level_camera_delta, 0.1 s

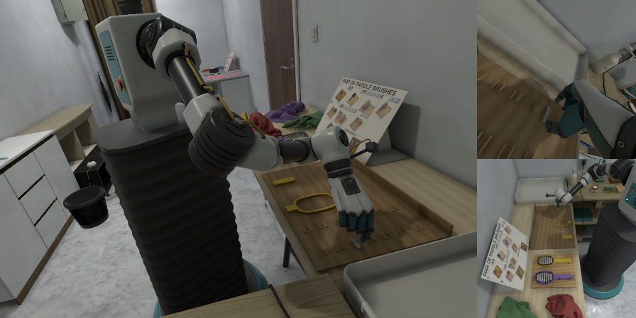R 226 470 512, 0 100 1, 17 1 -99, 27, tips 15 17 124, 15 76 125, 6 43 74, -10 41 66, -21 39 60. Base. Camera 525, -6 42 90, 99 14 0

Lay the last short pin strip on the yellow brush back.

R500504500500500500501t500500500i500500500m500500499r500500499l500500500 B500500500
